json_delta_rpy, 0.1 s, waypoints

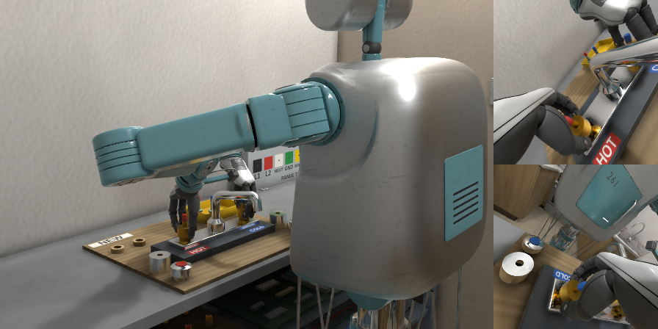R 440 -61 72, -1 0 -100, -91 42 1, 39, tips 15 20 124, 24 74 125, 7 74 125. L 444 142 72, -1 0 -100, -96 29 1, 39, tips 16 -19 124, 23 -74 126, 6 -74 125. Base. Camera -546 1053 546, 64 -73 -23, -75 -66 0

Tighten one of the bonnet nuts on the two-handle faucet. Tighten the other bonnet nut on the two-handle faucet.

{"right": {"position": {"x": 0.1, "y": -0.2, "z": -0.5}, "rotation": {"roll": -0.2, "pitch": -0.7, "yaw": 27.5}, "grip": 0.31, "thumb": {"thumb_x": -0.1, "thumb_y": 4.2, "thumb_z": 0.0}, "index": {"index_x": 0.0, "index_y": -4.1, "index_z": 0.0}, "middle": {"middle_x": 0.0, "middle_y": -4.1, "middle_z": 0.0}}, "left": {"position": {"x": 1.5, "y": -0.2, "z": 0.0}, "rotation": {"roll": -0.4, "pitch": -0.2, "yaw": 28.0}, "grip": 0.20, "thumb": {"thumb_x": -0.1, "thumb_y": -4.3, "thumb_z": 0.0}, "index": {"index_x": 0.0, "index_y": 6.0, "index_z": 0.0}, "middle": {"middle_x": 0.0, "middle_y": 4.1, "middle_z": 0.0}}, "base": {"forward": 0.0, "left": -0.2, "turn_left": 0.0}}
